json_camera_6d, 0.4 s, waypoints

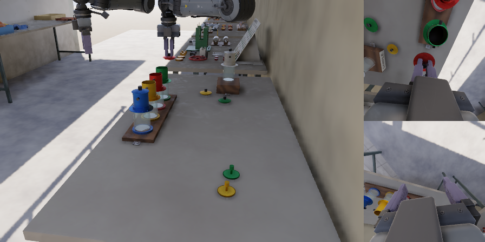R -393 -302 1233, 0 91 41, -35 -38 85, 94. L -56 -303 1319, 0 91 41, -99 -5 10, 13. Base. Camera 469, 0 -91 -41
{"right": {"position": [-0.393, -0.302, 1.233], "rotation": [-0.935, 0.147, -0.323, -0.355, -0.383, 0.853], "gripper": 0.094}, "left": {"position": [-0.056, -0.303, 1.319], "rotation": [-0.112, 0.409, -0.906, -0.994, -0.046, 0.102], "gripper": 0.013}, "base": [0.000, 0.000, 0.000]}

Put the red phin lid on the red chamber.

{"right": {"position": [-0.392, -0.302, 1.232], "rotation": [-0.935, 0.147, -0.323, -0.355, -0.382, 0.853], "gripper": 0.094}, "left": {"position": [-0.055, -0.302, 1.318], "rotation": [-0.107, 0.406, -0.908, -0.994, -0.043, 0.098], "gripper": 0.008}, "base": [-0.022, 0.062, -0.139]}
